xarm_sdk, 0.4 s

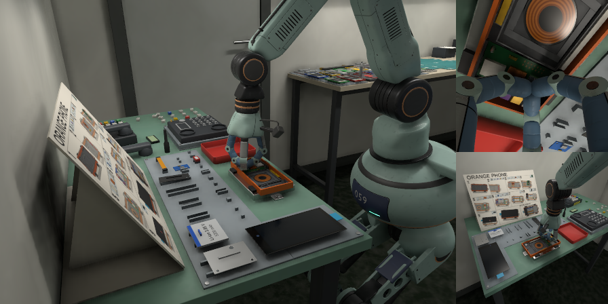R 414 -51 22, 7 0 -100, 100 1 7, 0, tips 0 -9 133, 7 3 134, -7 4 134. Base. Camera 739 673 394, -34 -86 -38, -92 38 -4
arm.set_servo_cartesian([413.7, -51.4, 21.9, 176.0, 0.2, 90.3])
arm.set_gripper_position(0)
arm.move_thumb(0.0, -8.8, 133.3)
arm.move_index(6.7, 3.2, 134.1)
arm.move_middle(-6.7, 3.5, 134.0)
base.move(0.0, 0.0, 0.0)

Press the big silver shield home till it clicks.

arm.set_servo_cartesian([413.4, -51.4, 11.6, 176.0, 0.2, 90.3])
arm.move_thumb(0.0, -5.5, 131.6)
arm.move_index(1.2, 0.7, 130.6)
arm.move_middle(-1.6, 1.0, 130.6)
base.move(0.1, -0.2, 0.0)
